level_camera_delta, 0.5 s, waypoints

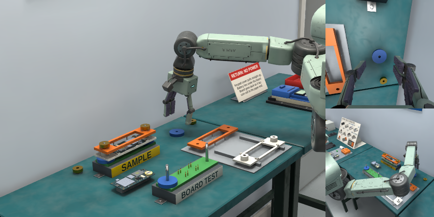R 31 546 1489, -11 98 15, -74 -19 65, 70. Base. Camera 616, -1 33 94, 100 4 0

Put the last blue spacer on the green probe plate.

R491520508482500487500 B500500500
